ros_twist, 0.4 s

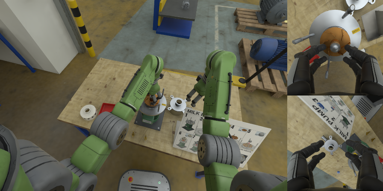R 501 -232 1065, 0 0 -100, -56 83 0, 54, tips 18 -35 147, 18 35 147, -18 35 146, -18 -35 147. L 528 10 1003, 0 0 -100, -64 -77 0, 45, tips 19 30 146, 18 -30 146, -18 -30 147, -18 30 146. Base. Head 6 56. Camera 105 6 1652, 56 5 -83, 10 -100 0

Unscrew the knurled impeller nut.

right_twist: {linear: {x: 0.000, y: 0.005, z: 0.001}, angular: {x: 0.00, y: 0.00, z: 0.00}}
right_gripper: {position: 0.054}
right_thumb: {thumb_x: 0.000, thumb_y: 0.000, thumb_z: 0.000}
right_index: {index_x: 0.000, index_y: 0.000, index_z: 0.000}
right_middle: {middle_x: 0.000, middle_y: 0.000, middle_z: 0.000}
right_ring: {ring_x: 0.000, ring_y: 0.000, ring_z: 0.000}
left_twist: {linear: {x: -0.002, y: 0.004, z: -0.001}, angular: {x: 0.00, y: 0.00, z: 0.00}}
left_gripper: {position: 0.045}
left_thumb: {thumb_x: 0.000, thumb_y: 0.000, thumb_z: 0.000}
left_index: {index_x: 0.000, index_y: 0.000, index_z: 0.000}
left_middle: {middle_x: 0.000, middle_y: 0.000, middle_z: 0.000}
left_ring: {ring_x: 0.000, ring_y: 0.000, ring_z: 0.000}
cmd_vel: {linear: {x: 0.000, y: 0.000}, angular: {z: 0.000}}
head: {pan: 0.00, tilt: 0.00}
